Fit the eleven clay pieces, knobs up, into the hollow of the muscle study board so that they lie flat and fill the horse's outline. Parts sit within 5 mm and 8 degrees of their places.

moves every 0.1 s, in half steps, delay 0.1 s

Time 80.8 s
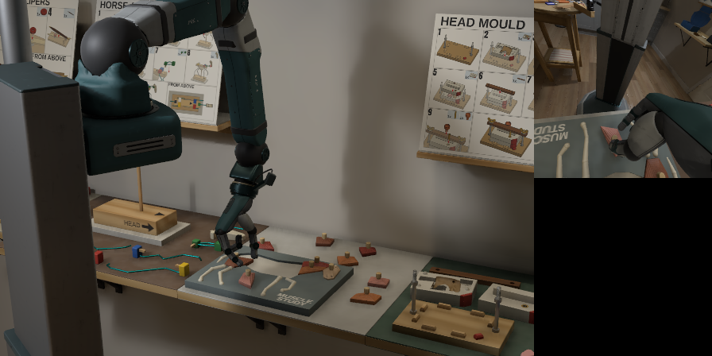C518 R488683677541589480411534470010t515529624i515565625m506543573e480543681

R502502499522590456500
R504502499526592462500
R507502498529596467500
R509498499533598473500
R509498499536600478500
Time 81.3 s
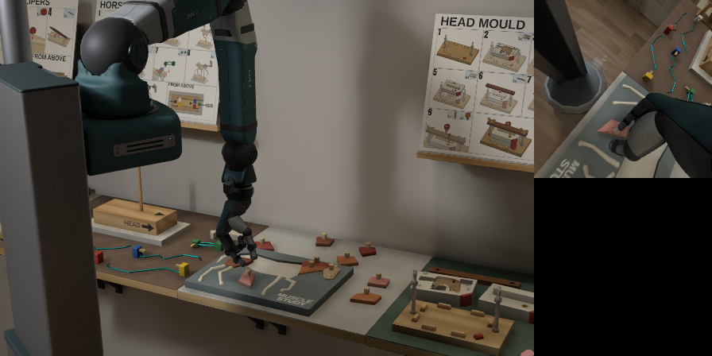C518 R489683677543580458443560556010t515529624i515565626m506543574e481536679

R507498496541602483500
R507498496545602489500
R508496494549600492500
R509496492553598497500
R508496488556596502500
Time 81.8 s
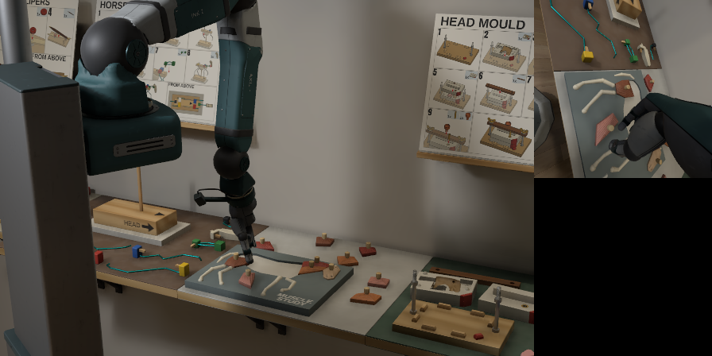C518 R490683676514594467522529593010t515529624i515565626m506543574e487537675

R507498485553584504500
R506500487549568504500
R503504490534546504500
R502506494520524502500
R499508496508510500500
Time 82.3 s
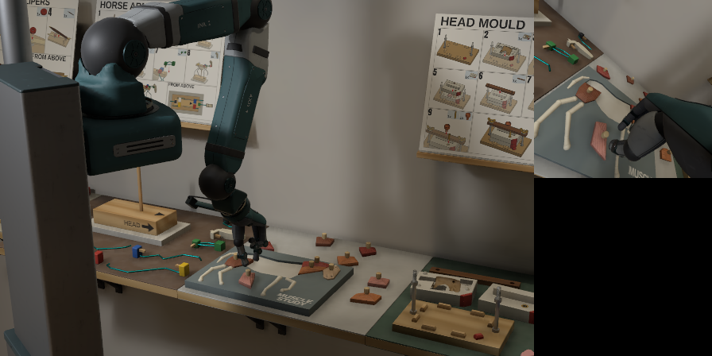C518 R490683675500600498566501575010t515529624i515565626m506543574e492545672

R501508498
hold
R500504500
hold
hold
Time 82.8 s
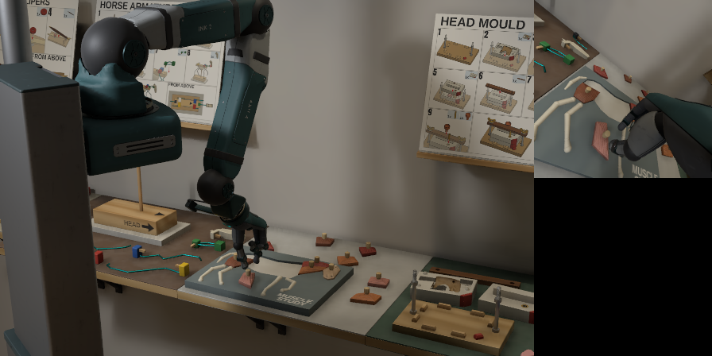C518 R490684675500600500568500573010t515529624i515565626m506543574e493548672

hold
R501504504
R501512509500498500500
R497524510500496500500
R493530508500496500500t500504500i500495500
R492526506500496500500
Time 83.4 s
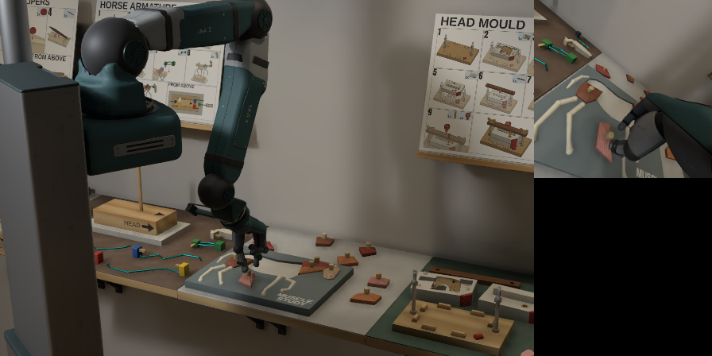C518 R490688676500600500567500574010t515529624i515565626m506543574e492550673

R494516505i500494500
Rt500503501
R499502502t500503501i500498500
Rt501500500i500498500
Rt500503498i501494498m500500498
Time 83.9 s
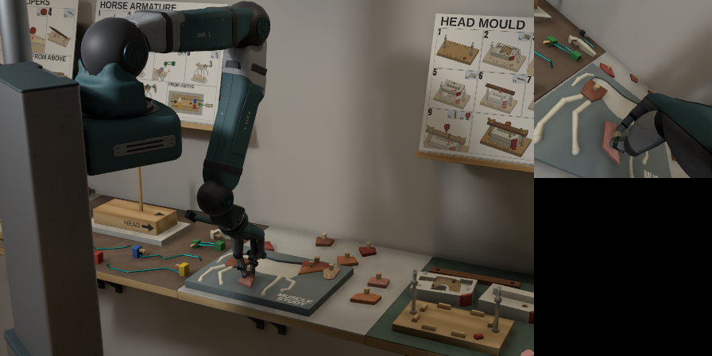C518 R489691677500600500566500575003t515533625i516559626m506543574e491554674

Rt500502499m500500497
Rt500504499i501495499m500500497
R500492500t500505499m500500497
R500484500m500500497
R504478501
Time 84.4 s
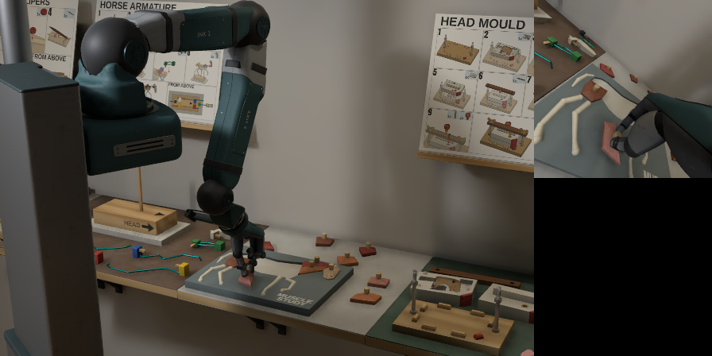C518 R489689677500600500566500575002t515533624i516557626m506543570e491553674

R509480505
R530486520500504500500t501504499
R552494535499506502500t501503499i500497499
R577500549499508502500m500500501
R591500557500508500500
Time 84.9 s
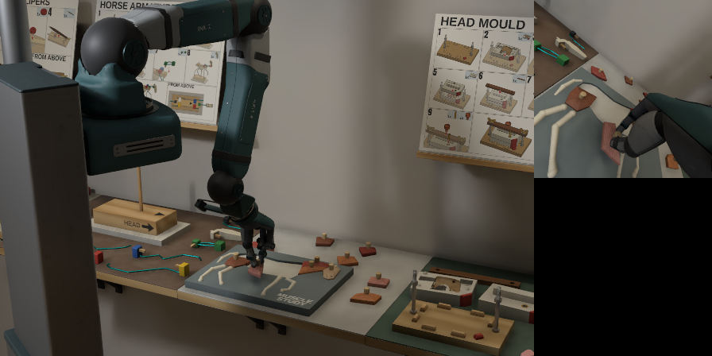C518 R499686684499600500568500573002t515533624i516557626m506543569e493547672

R589498557502508501500t500504499
R579498549502508501500t501505499i501496499
R553500533m500500499
R528502517
R511504505t500504499
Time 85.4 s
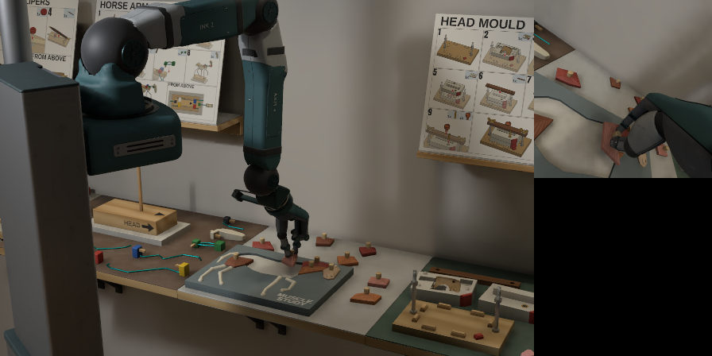C518 R515687695499600501572500569002t516534624i516557626m506544569e495546669

R504506501t500503500
Ri500496499
R501504498t500502499i500497499m500500501
hold
Rt500502499i500498499m500500502
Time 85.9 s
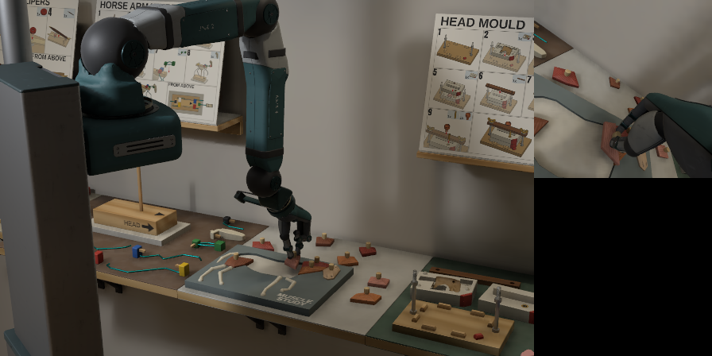C518 R516688695499600501572500569002t515533624i516556626m506543570e495547669

hold
Rt501505499i501497499
Ri501496499m500500499
R500504500502502499500
R502508499504504499500m500500498
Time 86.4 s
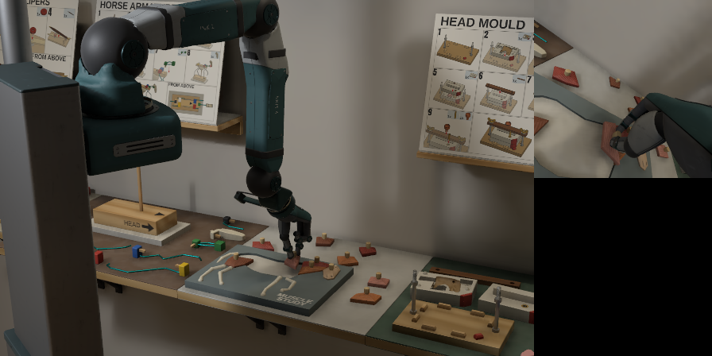C518 R516688695500600501572499569002t516533624i516557626m506543570e495548669

R502512499t500504499i500495499
R502512501
R500512500
R500510500t500503500i500496499
R500506500t500502500i500497499
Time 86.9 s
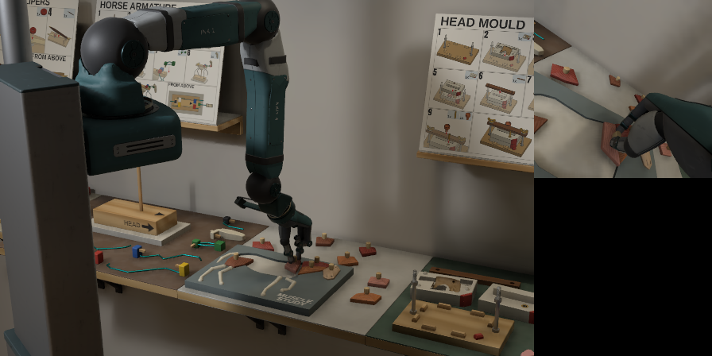C518 R516691695500600503573499568002t515533624i516556626m506543569e496551669

R502504501m500500501
R504502501i500498499m500500502
R506502500500502500500t500502499
R506500500m500500502
R504500499
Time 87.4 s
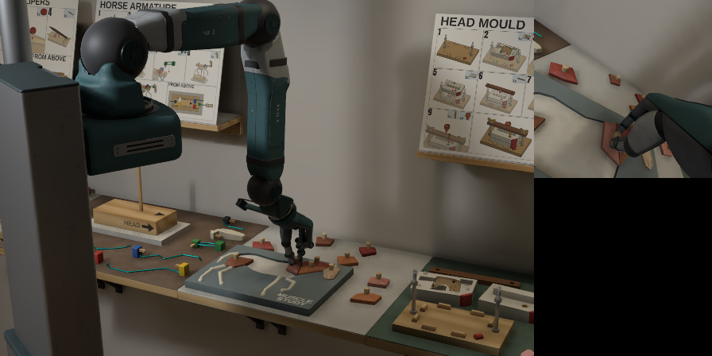C518 R517692695499600503574499567003t515532625i516557626m506543571e496552669

R502500501
R500502500t500503499
R500502500t500505499i500497499
R500502500i501496499m500500499
Rt501505499m500500498
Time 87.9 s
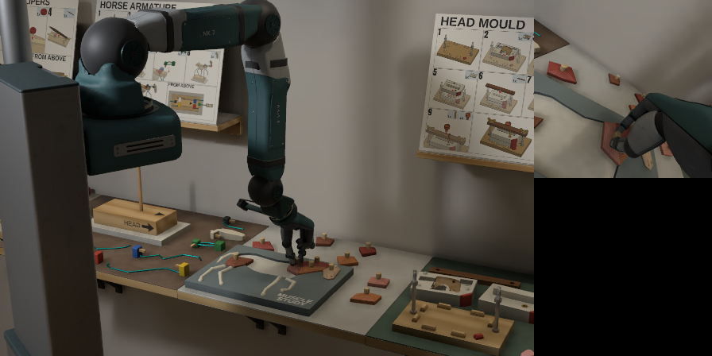C518 R517692695500600503574498567002t515533624i516556626m506543572e496552669

hold
Rt500503499i500497499
Rt500501500i500499500m500500501
R500500500t500499500i500501500
Rt500497500i500503500
Rt500495500i499505500
Rt500494500i499508500m500500502
Rt500499500
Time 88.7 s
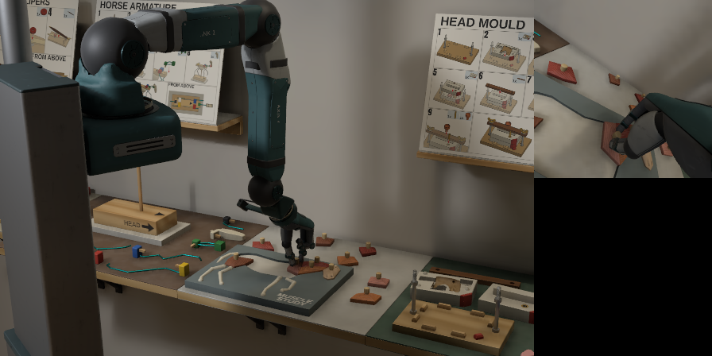C518 R517692695500600503574499567008t515529624i516560626m506544571e496552669

Rm500500502
Ri500501500
Rm500500501
R500496500
R500490500
R500484500
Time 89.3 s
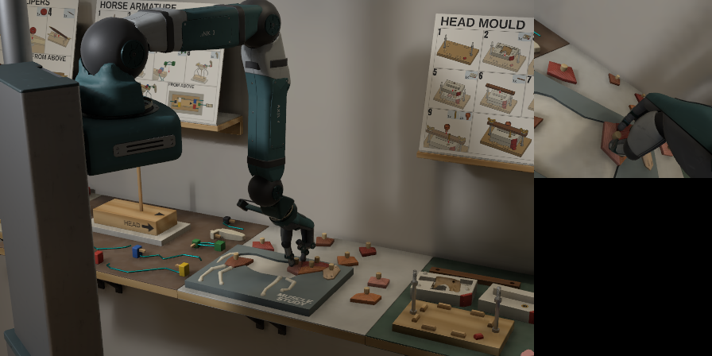C518 R517692695500600503574499567011t515529624i515565626m507544574e496552669

R503478503
R511476505
R531484516500502500500
R554494529
R573500541498502499500
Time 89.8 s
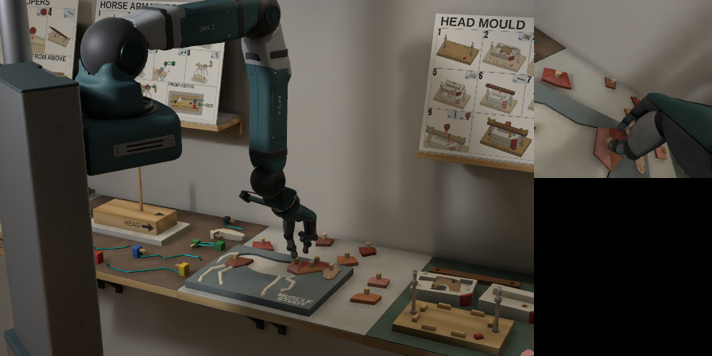C518 R522687698500600503574498567011t515529624i515565626m507544574e497548668

R588500548498504499500
R597498553
R599498553498504499500
R597498553
R595498550498502499500
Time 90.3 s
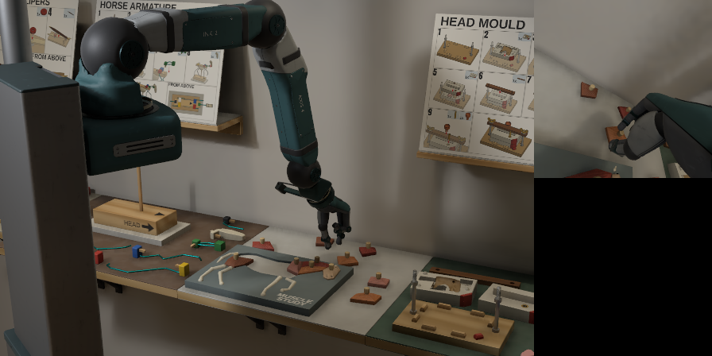C518 R545687711500600501576500565011t515529624i515565626m507544574e499555665

R585498545
R570500536
R545502522501502498500
R524502511
R509504505
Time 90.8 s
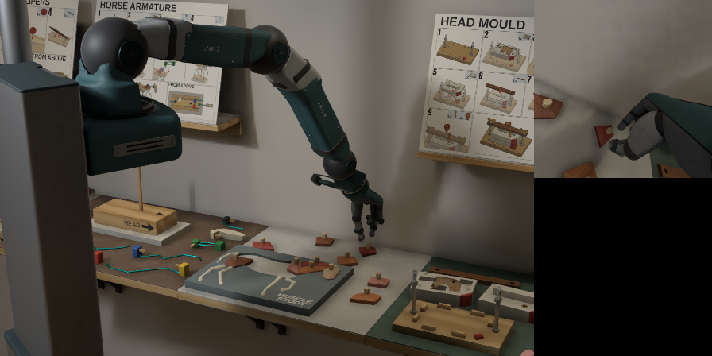C518 R562687720499600500577501564010t515529624i515565626m507544574e500566664

R502506501
R502506501
hold
hold
hold
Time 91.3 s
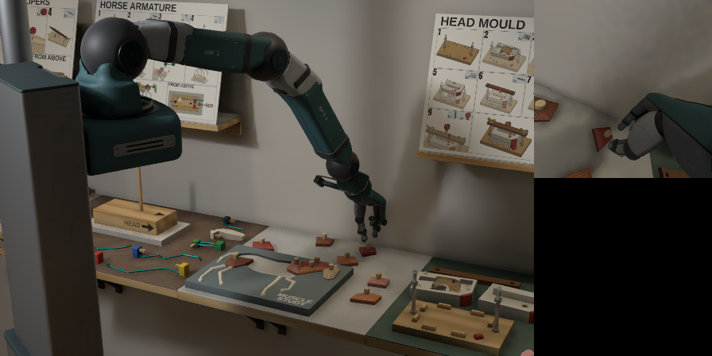C518 R563689721500600500577500564010t515529624i515565626m507544574e500568663

R505506506
R507512511500498500500
R503524511
R497530510t500505500i500493500
R496526507
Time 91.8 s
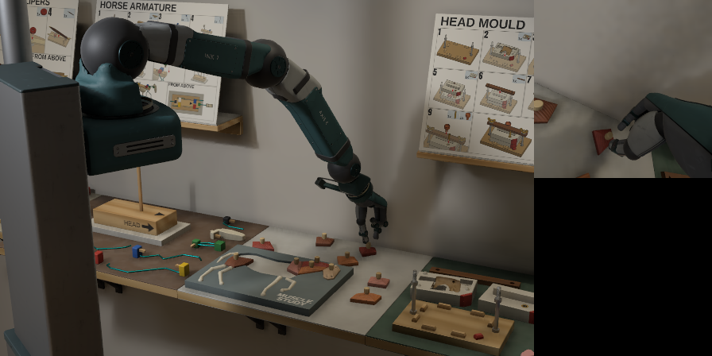C518 R564692722500600500577500564010t515529624i515565626m507544574e498575663

R496516505500498500500t500505500
Ri501496499
R499502502t500504499i501494498m500500498
Rm500500497
Rt500504499m500500497
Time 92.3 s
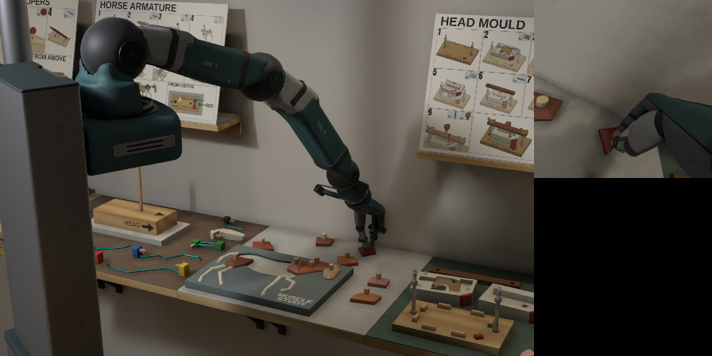C518 R563695723500600500576500565002t515534625i516557625m507544573e497578663

Rm500500497
Rm500500497
hold
R500494500
R498484499
R495462496502502501500
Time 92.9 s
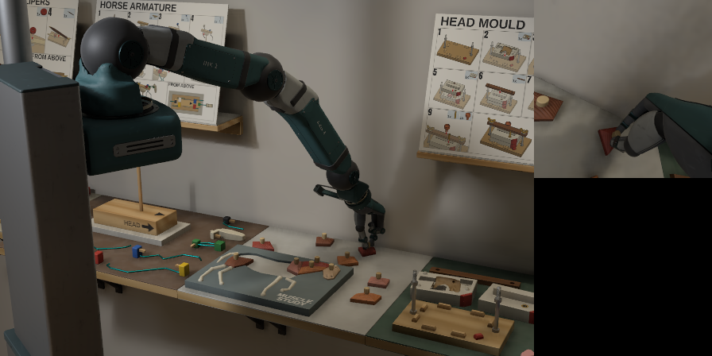C518 R563694723500600500576500565002t515534625i516557625m507544569e498576663

R485442489503506505500
R463434472505514510500
R437440453506520514500
R419458437509526519500
R406480431508532523500
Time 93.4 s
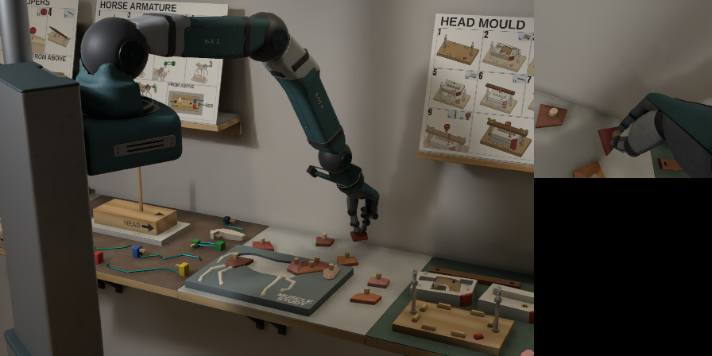C518 R553681717493600505583503556002t515534625i516557625m507544568e500550665

R401496428509534526500
R401500428508534523500
R401502428508534523500
R399502427508534523500t501505498i500497499
R399504427508534523500
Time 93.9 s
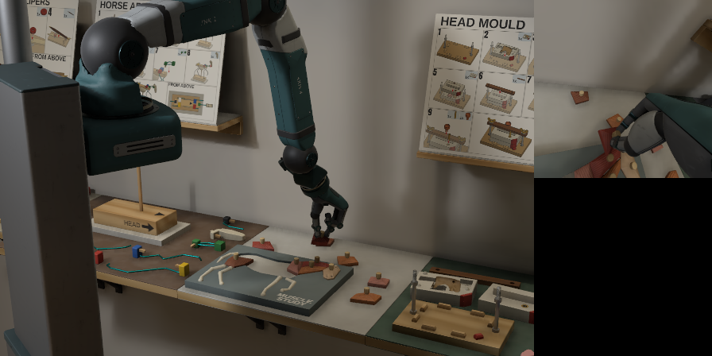C518 R528679698477596518594517530001t515534625i516557625m507544568e498538664

R400504430506534521500
R400504430506534521500
R400508430504532520500
R407520434503530518500
R421532444504526516500
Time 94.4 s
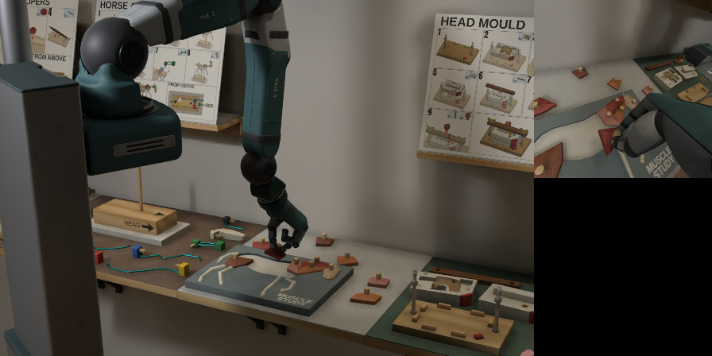C518 R502680680468589532594533503001t515535624i516557625m507544568e497538665

R446540465501518511500
R470542480500508506500
R488532492
R496518499
R497508503
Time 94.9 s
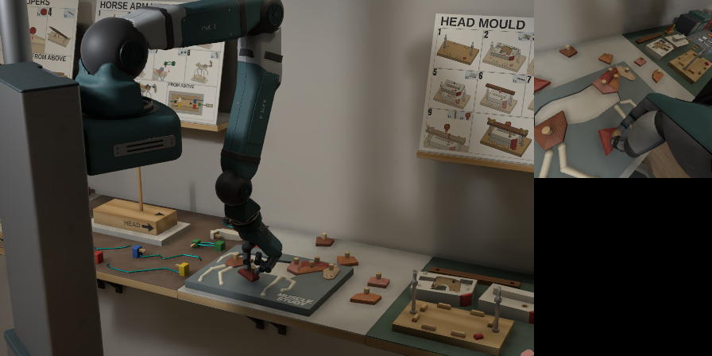C518 R492689674466587536592539494001t515535624i516557625m507544568e498548667

R496502505500498500500
R493502508500496500500
R493504508500496500500
R493504508500496500500
R493504508t501503500
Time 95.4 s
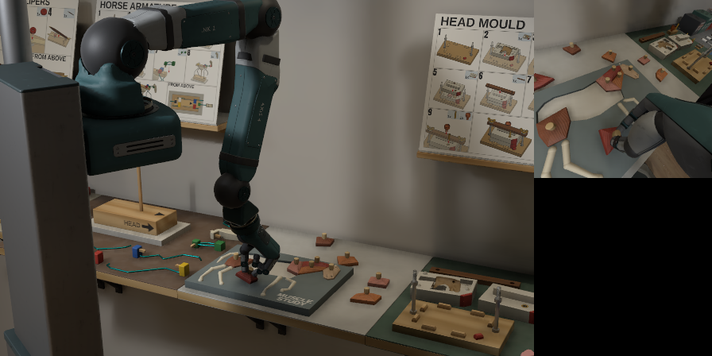C518 R490690675465587536592539496001t515534624i516557625m507544568e496549668

R494504506500498500500t500501500i500499500
Rt499494501i499507501m500500502
Rt500492501i499510501
R500496500t500494500m500500502
R500490500t500497500m500500502
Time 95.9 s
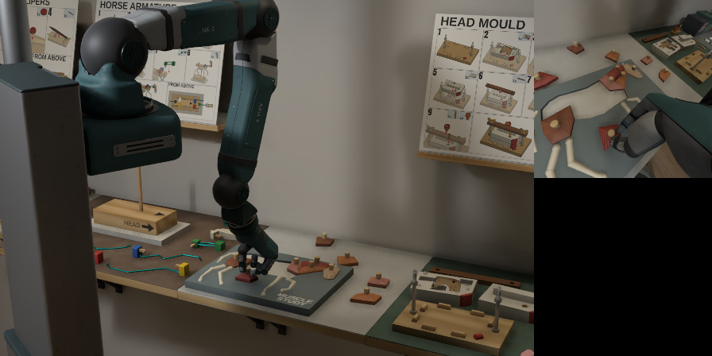C518 R489690676464586535592539497007t515531624i516562625m507544570e495549669

R500482500500498500500m500500502
R500468500501496498500m500500502
R500462500499488496500m499500502
R500470500496468484500
R500486500494448473500
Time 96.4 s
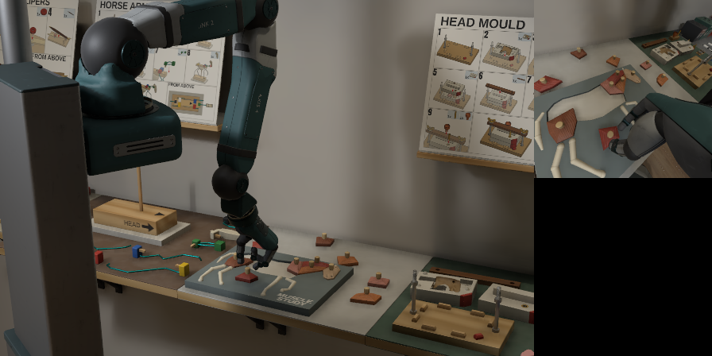C518 R490684676465588532593536503010t515529624i515565626m506544573e495542669

R499494502491428462500m500500501
R498496501486416452500
R496498501484416451500
R494500500485428454500
R494502500491452468500
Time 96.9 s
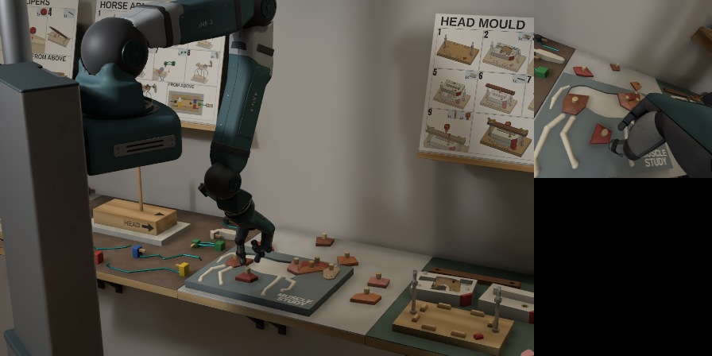C518 R490683675485599507583509555010t515529624i515565626m506543574e494544670

R496502501495474482500
R498504501498490493500
R498506499
R500506500
R500504500
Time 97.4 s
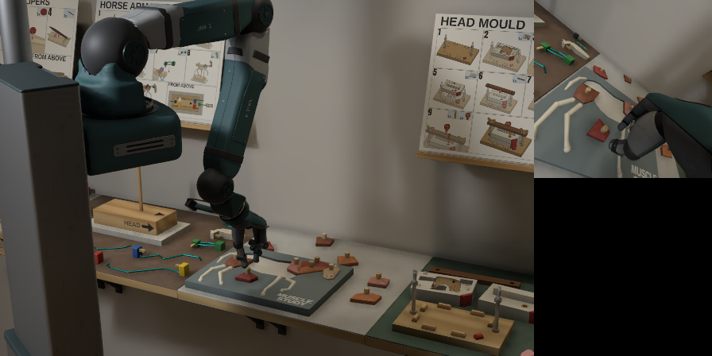C518 R490684675500600500568500573010t515529624i515565626m506543574e493548672

R500502500
hold
hold
R496506511500496500500
R494512521500492500500
R492522527500492500500
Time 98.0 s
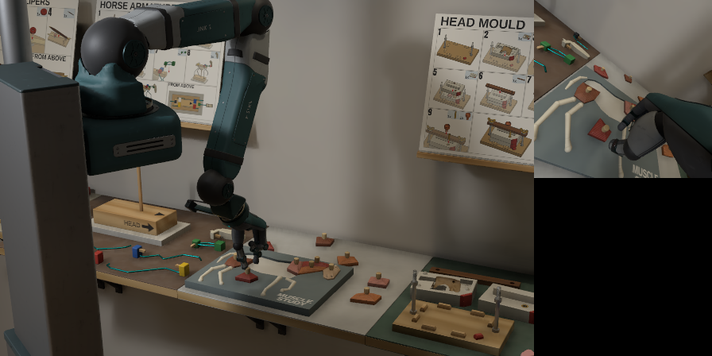C518 R490685676500600500567500574010t515529624i515565626m506543574e491549673

R493530523500494500500t500504500i500494500
R494526513
R498516506500498500500t500504500i501494499
R498508499t499504500
Rt500501499i501497499
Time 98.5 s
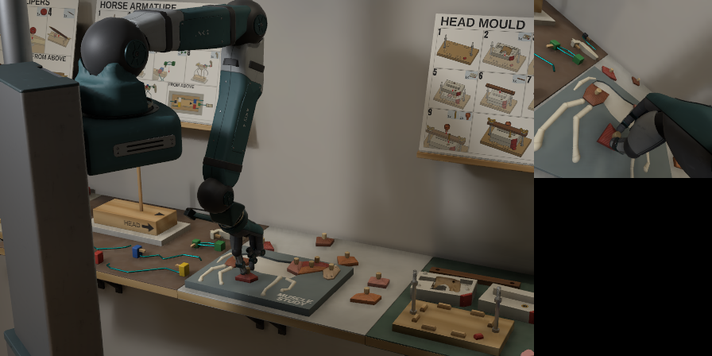C518 R488691680500600500564500577003t515533624i516559625m506544574e489554675

R500500500t500502499i500496499m500500497
hold
Rm500500497
R500498500m500500497
R500490500m500500497
